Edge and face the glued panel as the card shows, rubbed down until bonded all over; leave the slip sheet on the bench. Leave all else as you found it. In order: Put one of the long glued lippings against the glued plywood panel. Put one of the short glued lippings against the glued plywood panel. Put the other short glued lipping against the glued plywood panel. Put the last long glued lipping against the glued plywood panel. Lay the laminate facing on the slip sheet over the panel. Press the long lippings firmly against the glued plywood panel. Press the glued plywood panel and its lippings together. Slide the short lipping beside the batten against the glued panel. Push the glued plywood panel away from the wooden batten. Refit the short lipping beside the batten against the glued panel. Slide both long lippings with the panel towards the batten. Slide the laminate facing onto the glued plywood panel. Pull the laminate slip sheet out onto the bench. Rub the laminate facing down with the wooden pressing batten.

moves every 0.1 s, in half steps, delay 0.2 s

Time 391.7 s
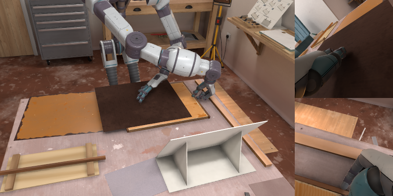C535 R581720573438576519579559518005t521539653i524576655m509554592e486639574 L512734582497598479568517571037t572372591i538321617m506309622e564695718

Li501508509m501506508
R495502498 Li501508509
R489502497 Li501507507m501506508
R484502495 Li501508508m500506508
R482500492
R485502492
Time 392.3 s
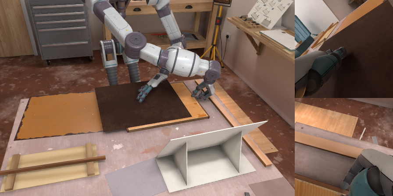C535 R579720573438577519579559518006t521539653i523577655m509554592e484640572 L512733582497598479568518571036t572372591i538322619m507310625e564695718

R487506493 Li500507508
Ri501494499
Ri501493498
Ri501492498
R487506493i501491498
